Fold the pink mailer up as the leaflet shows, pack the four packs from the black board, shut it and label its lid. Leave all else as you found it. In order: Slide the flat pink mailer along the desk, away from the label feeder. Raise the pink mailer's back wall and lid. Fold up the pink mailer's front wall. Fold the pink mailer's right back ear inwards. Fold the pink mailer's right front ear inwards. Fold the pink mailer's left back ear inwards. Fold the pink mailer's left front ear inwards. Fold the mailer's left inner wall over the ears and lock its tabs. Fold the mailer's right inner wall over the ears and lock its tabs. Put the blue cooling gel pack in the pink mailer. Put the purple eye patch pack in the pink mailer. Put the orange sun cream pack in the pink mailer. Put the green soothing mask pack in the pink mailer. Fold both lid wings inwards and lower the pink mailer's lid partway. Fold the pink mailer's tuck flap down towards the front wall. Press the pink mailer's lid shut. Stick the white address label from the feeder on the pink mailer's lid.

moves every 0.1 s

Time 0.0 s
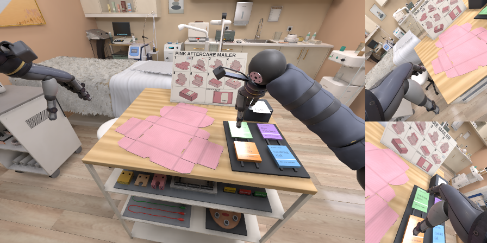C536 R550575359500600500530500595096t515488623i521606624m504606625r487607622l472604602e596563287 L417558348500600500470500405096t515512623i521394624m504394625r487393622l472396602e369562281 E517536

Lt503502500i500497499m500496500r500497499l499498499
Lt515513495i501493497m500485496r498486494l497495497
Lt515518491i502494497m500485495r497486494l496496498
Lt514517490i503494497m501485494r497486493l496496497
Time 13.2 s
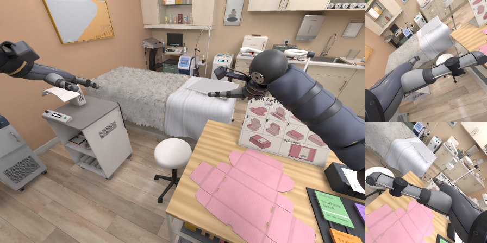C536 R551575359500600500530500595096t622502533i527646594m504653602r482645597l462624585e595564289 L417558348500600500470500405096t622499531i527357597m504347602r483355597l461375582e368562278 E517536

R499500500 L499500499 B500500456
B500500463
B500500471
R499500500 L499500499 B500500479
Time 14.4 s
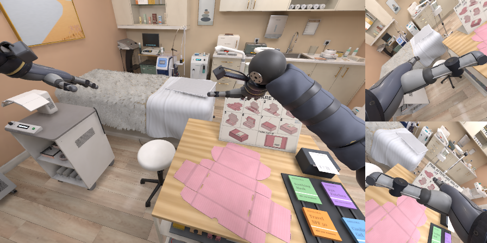C536 R550575359500600500530500595096t622502533i527646594m504653602r482645597l462624585e596564287 L416558348500600500470500405096t622499531i527357597m504347602r483355597l461375582e369563281 E517536

E465525
E435547
E415562
E415562
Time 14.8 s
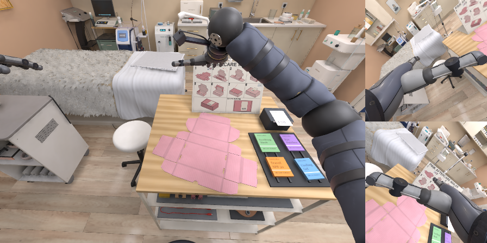C547 R515571369500600500505500600096t622502533i527646594m504653602r482645597l462624585e578560312 L388554324500600500496500400096t622499531i527357597m504347602r483355597l461375582e360559247 E502547

E437546
hold
hold
hold
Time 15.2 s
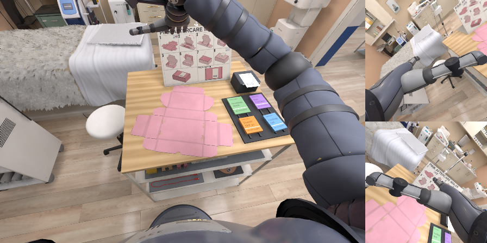C554 R492569372500600500488500599096t622502533i527646594m504653602r482645597l462624585e563557325 L374552306500600500512500401096t622499531i527357597m504347602r483355597l461375582e360557225 E492554

hold
hold
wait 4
Le500504506
R502502499 L501502501500501500500
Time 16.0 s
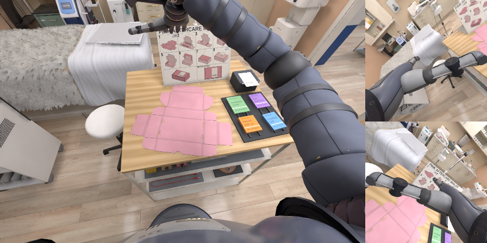C554 R491569372500600500488500599096t622502533i527646594m504653602r482645597l462624585e563557325 L374552306500600500513500401096t622499531i527357597m504347602r483355597l461375582e360557226 E492554

R514514497501495499500 L510517511501507501500
R529529494502490498500 L521535523501514501500
R538536492502488498500 L527544529502517501500
R540537491502487498500 L529545530503518501500e504527513
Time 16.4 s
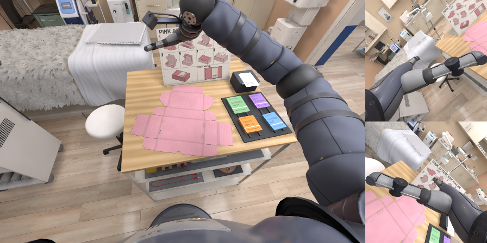C554 R501579369502600503476498597096t622502533i527646594m504653602r482645597l462624585e576566322 L381564314499600502496502400096t622499531i527357597m504347602r483355597l461375582e360564229 E492554

R539537491502487498500 L528545529503518501500e505528516
R537537491502487497500 L526545529503518501500
R536537490502488497500 L525546530503518501500
R537537490502488498500 L526545530503518501500
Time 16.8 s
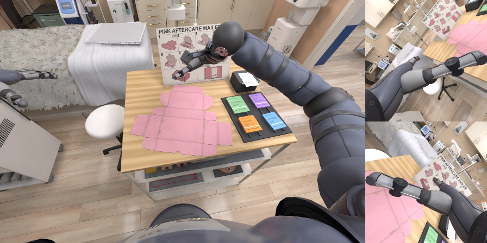C554 R518595365506600507458496591096t622502533i527646594m504653602r482645597l462624585e596575311 L393584326498600505469504405096t622499531i527357597m504347602r483355597l461375582e363576236 E492554

R539537491502487498500 L527545530503518501500
R539537491502487498500 L527545530503518502500
R538537491502488498500 L526545529503518502500
R537537491502488497500 L525545529503518501500
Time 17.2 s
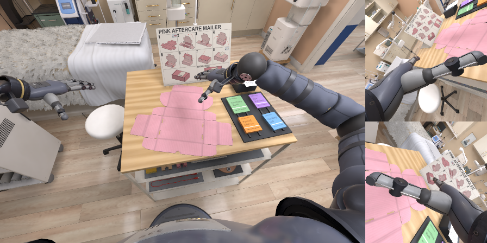C554 R534611361507599512441495581096t622502533i527646594m504653602r482645597l462624585e613578295 L404603339498600509445506417096t622499531i527357597m504347602r483355597l461375582e369589247 E492554

R537536491502487497500e530492466 L525546529503518501500
R538537491502487498500e527488467 L525546529503518501500
R539537491502488498500 L526545529503518501500
R538537491502488498500 L526544529503518501500
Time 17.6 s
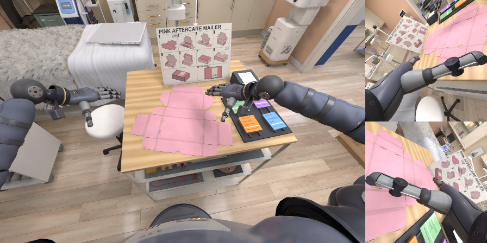C554 R550626357509598516427495568096t622502533i527646594m504653602r482645597l462624585e624574281 L416623351500599513424508435096t622499531i527357597m504347602r483355597l461375582e379599258 E492554

R538537491502488498500 L526545529503518502500
R538537491502487497500 L526546529503517502500
R538537491502487497500 L526545530503517501500
R536536492502488498500 L524542528503517501500
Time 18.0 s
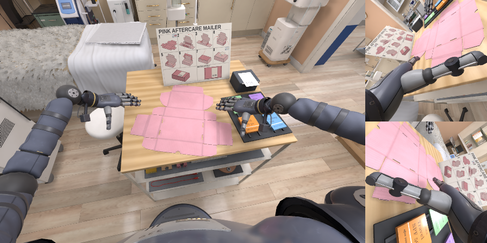C554 R566642353509597521415496553096t622502533i527646594m504653602r482645597l462624585e629571272 L427643364502599516410509458096t622499531i527357597m504347602r483355597l461375582e393604272 E492554

R524523495502492499500 L516527518502512501500
R509508498501497499500 L506510506
hold
hold
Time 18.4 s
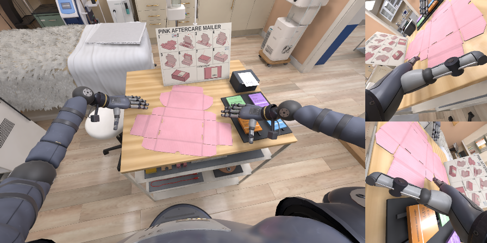C554 R573648352508597523412496547096t622502533i527646594m504653602r482645597l462624585e630570270 L431650369503598517406508468096t622499531i527357597m504347602r483355597l461375582e399605278 E492554

hold
hold
L501500501
L500500501
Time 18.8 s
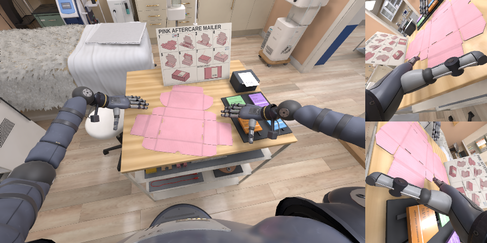C554 R572648352508597523412497547096t622502533i527646594m504653602r482645597l462624585e630570270 L431650369503598517406509467096t622499531i527357597m504347602r483355597l461375582e399605278 E492554

hold
hold
hold
hold
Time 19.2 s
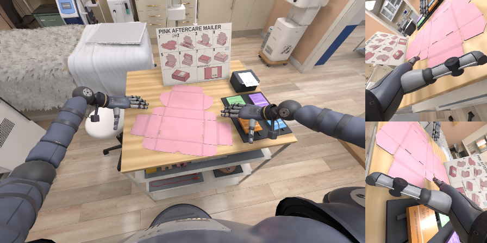C554 R573648352509597523412497547096t622502532i527646594m504653602r482645597l462624585e630570270 L431650369503598517406509467096t622499531i527357597m504347602r483355597l461375582e399605278 E492554

R500514500 L500513500
R499527501 L500526500
R499529501 L501528500
R499521500 L501521499501499500500
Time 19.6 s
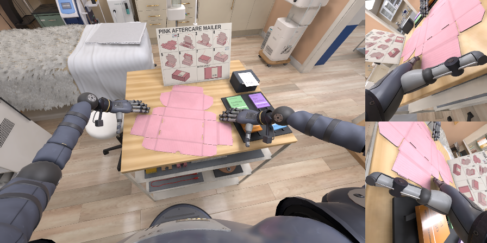C554 R572657352508597523412497547096t622502532i527646594m504653602r482645597l462624585e628575272 L432658369503598517406509467096t622499531i527357597m504347602r483355597l461375582e402606278 E492554

R495511498500498500500 L498512489501498500500
R491506496499496499500i501500499m501498503 L494507478500497501500i500501502m500502503
R488504496499495499500i503501498m503496506 L492505474499496502500i502503505m502505506
R488503496499495498500i504500500m506494508 L492504474499496502500i504506508m503508509
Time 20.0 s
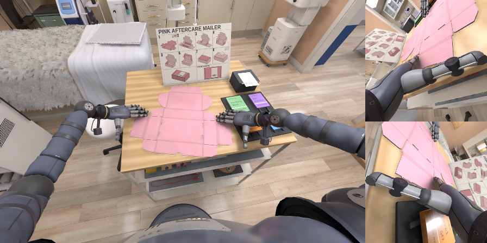C554 R569659352506597524410495543096t622502532i526648591m502656599r482645597l462624585e627577273 L430660363503598519408510463096t622499531i525354594m503344599r483355597l461375582e397610270 E492554

R489503495499495498500i504495506m508490511 L493504474499496501500i505507508m504511512
R489503495499495498500i503493509m510495506 L493505473498496502500i507502502m505512512
R489504495498495498500i501493508m511499501 L492506472498497502500i507499497m506511511
R488505494498494497500i500493507m510502496 L491507473498497502500i505497495
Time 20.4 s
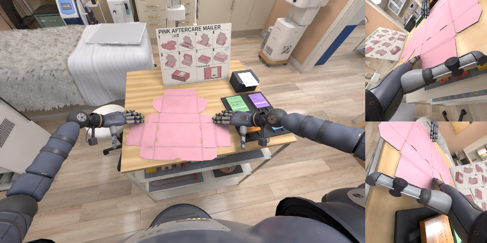C554 R564658351503597525408493538096t622502532i526644597m510655601r482645597l462624585e626578274 L426660351503598520411512456096t622499531i532355595m504347602r483355597l461375582e391612258 E492554

R487505495498494497500i501496504m505504494 L491506473498497503500i500497495m506510509
R488506495498494497500i503496504m498504494 L491506473498496503500i495501501m506509509
R488505496498494497500i505496504m490504494 L492506473497496503500i495503504
R488504496498494496500i507495506m488504494 L491505473497496502500i496504506m504509509
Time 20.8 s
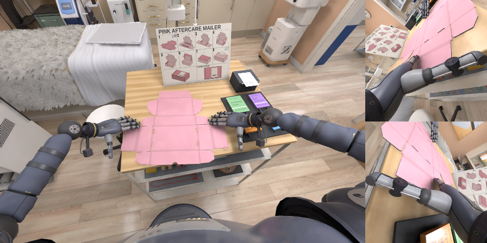C554 R559659349501597525405493531096t622502532i524644596m505657598r482645597l462624585e625580275 L423660341501598520414511450096t622499531i527354593m506346601r483355597l461375582e386612246 E492554

R488504497499493496500i509494506m488504493 L491505473498496502500i497504505m502510510
R488504497499493497500i510493507m498501498 L490506474498496503500i498504505m500510510
R488505497499494497500i510492508m504498503 L490506474497496503500i500504506m498510510
R488505497499494496500m506499502 L490506473497496502500i503504506m498510510
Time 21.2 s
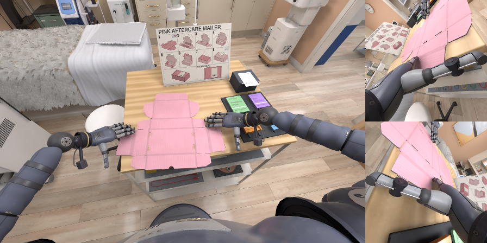C554 R554658349499597525403493524096t622502532i528644597m501656599r482645597l462624585e623582277 L420660331500598520418512444096t622499531i524355595m503347603r483355597l461375582e381609235 E492554

R488505497499493496500m504500500 L490506473497496502500i506506507m499509509
R489506496499493496500i505492507 L491507475497497503500i509506506m502508508
R493506497i503494505 L494507483497498503500i510500500m505506507
Ri502495505m501504495 Li510497495m507504504
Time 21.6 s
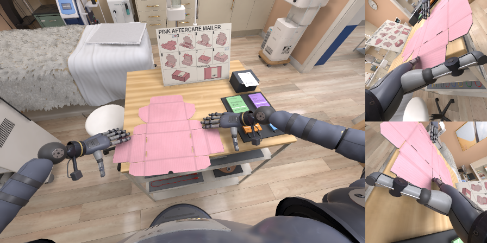C554 R550658349498597525402493519096t622502532i528643597m503655600r482645597l462624585e622583279 L417659323500598520421512439096t622499531i530355595m503348604r483355597l461375582e377605226 E492554

Ri500496504m502504494 Li507497494m509503502
R499506498i499497504m503504494 Li502496494m509501500
Ri499497504m501502497 Li495496494m509503502
R499504499499500497500i500496505m499500500 L500503498i490496494m506505505
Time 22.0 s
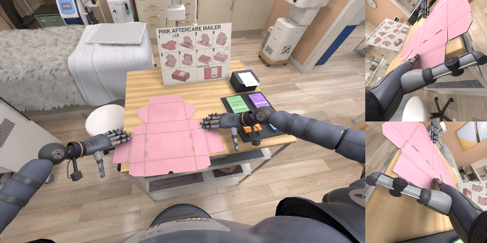C554 R550658348498597525402493518096t622502532i525644596m506658597r482645597l462624585e622583279 L417660323499598519421511439096t622499531i530351589m508344598r483355597l461375582e377605226 E492554

R500496499497501504500i502496505 L500495499i489498496m502507509
R500487497496503512500i504496505m499499501 L500487501498502501500i496501502m498506508
R493482490497507516500i504499501 L499483506498504500500i502503504m494507508
R486483480497509516500i500502497e510491485 L498483511498506498500i504502504m492503504
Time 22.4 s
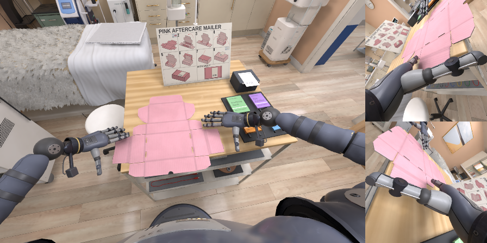C554 R547653344481596522406476525096t622502532i529640602m504654601r482645597l462624585e624582274 L417655324500598517419510442096t622499531i525353592m505351607r483355597l461375582e376603227 E492554

R481491476498508510500i499504495 L498490511498505497500i503504504m497498497
R480499477499506505500i498505495m500503496 L498497509498504497500i501504504m501496495
R479503477499505502500i499504495 L498500508499504497500i501500499m502496495
R481503477499505502500i500504495 L499500508499503497500i501496495
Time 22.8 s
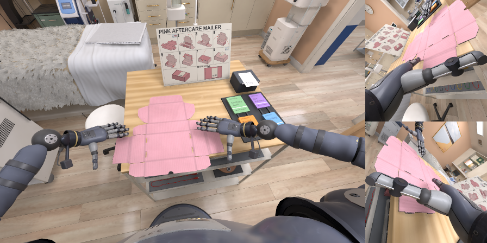C554 R539652334476595522411470534096t622502532i527644597m504655600r482645597l462624585e627579272 L416653328506599515416513447096t622499531i527357598m504347603r483355597l461375582e377604233 E492554

R481501479499505502500i500500499m500501498 L499500507499502498500i501496495
R482501480499504502500e499514490 L499500506499503498500
R483502481499504502500e498523483 L498500506499503498500
R485503482499504502500m500503496 L499501506499502498500i500501501
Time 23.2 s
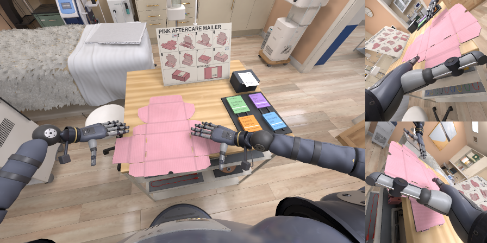C554 R531653326475594522414468540096t622502532i527643597m504653602r482645597l462624585e626584268 L416653331509599513414514451096t622499531i527354594m504347602r483355597l461375582e378605237 E492554

R485501483500504502500 L499501506500502498500
R479502477500505502500 L498501508499503498500i500502502
R472504468499508502500 L498501511499505497500
R467505462499510503500m500501498 L498501513498506496500
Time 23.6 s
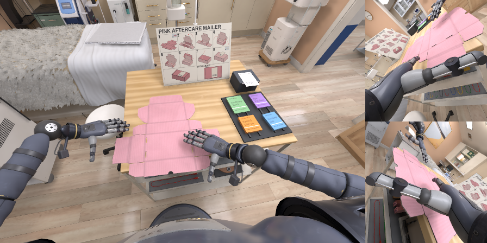C554 R520654315474594523420465549096t622502532i527643597m504655600r482645597l462624585e622598256 L415654334514598511412517455096t622499531i527356596m504347602r483355597l461375582e380606242 E492554

R463504457499510503500 L497501515498506495500
R460504454499511503500 L497502516498507495500
R459505454499511504500m500503496 L497502516498507495500
R459505454499511504500 L497502516498507495500
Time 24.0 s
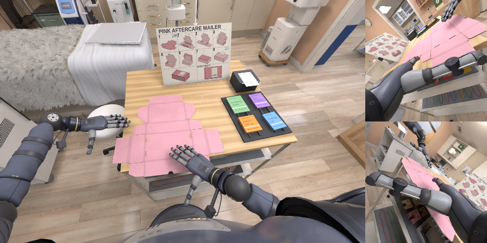C554 R503656296472592526431462562096t622502532i527643597m504654601r482645597l462624585e603617229 L414654341522597506410523464096t622499531i527356597m504347602r483355597l461375582e384607254 E492554

R459505453499511504500 L497503517498506495500
R460505454499511503500 L497504518498506495500
R464506456497511502500m500501498e439484429 L498506518498506496500
R473507462495511499500e452479447 L500509517499504497500
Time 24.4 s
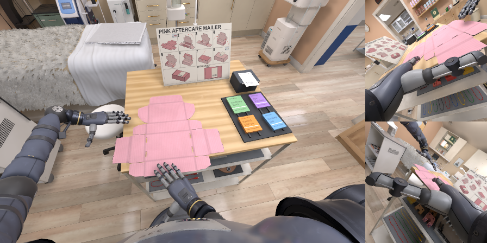C554 R487658277473592527444462574096t622502532i527643597m504654601r482645597l462624585e577617197 L414656349530595501409529471096t622499531i527356597m504347602r483355597l461375582e391605268 E492554

R493509478491509495500e476488476 L502511515499502499500
R508511492490506494500m500503496e497500499 L503512513
R510512499494503496500e506506508 L503512512
R505510500498501498500e506505508 L502510510
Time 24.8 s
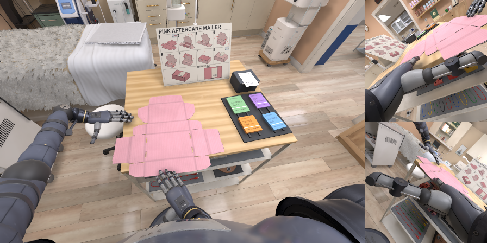C554 R488663272481596519448473581096t622502532i527643597m505656600r483646596l462624585e571615191 L415662354530595499408529472096t622499531i527356597m504347602r483355597l461375582e397603278 E492554

R501506499m500503495 L501506505
Rm499504494r499498503 L500502501
Rm498504494r499496505
Rm498504494r499494507
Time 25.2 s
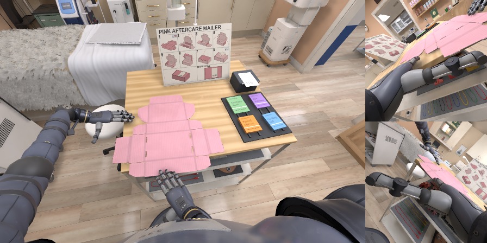C554 R488664273481596520448473581096t622502532i527643597m504658596r482647595l462624585e572615192 L415663355530595500408529472096t622499531i527356597m504347602r483355597l461375582e399602280 E492554

R500502501m500501498r499495506
R500503500m501498503r499496504e503504505
R500504500r499497502e505505507
Rm501499501r500499500
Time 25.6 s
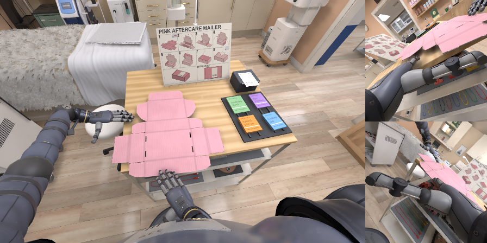C554 R488664273481596520448473581096t622502532i527643597m504657598r482646595l462624585e573616193 L415662355530595500408529472096t622499531i527356597m504347602r483355597l461375582e398602280 E492554

Rm500499501r500497503
Rm500501499r501495506
R501502500m500504494
hold
